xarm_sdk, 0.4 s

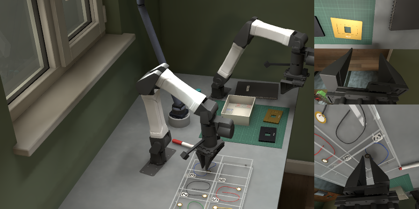R 277 -307 46, 1 12 -99, -98 21 2, 15. L 397 296 122, -2 2 -100, -3 100 2, 75. Camera 968 -1712 1253, -46 73 -50, 86 50 -6
right.set_servo_cartesian([276.8, -306.7, 46.3, 179.0, 6.5, -102.1])
right.set_gripper_position(175)
left.set_servo_cartesian([396.5, 295.8, 121.8, 178.9, -1.1, -178.5])
left.set_gripper_position(850)

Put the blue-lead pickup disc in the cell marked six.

right.set_servo_cartesian([277.8, -306.8, 33.5, 179.1, 6.7, -100.4])
right.set_gripper_position(172)
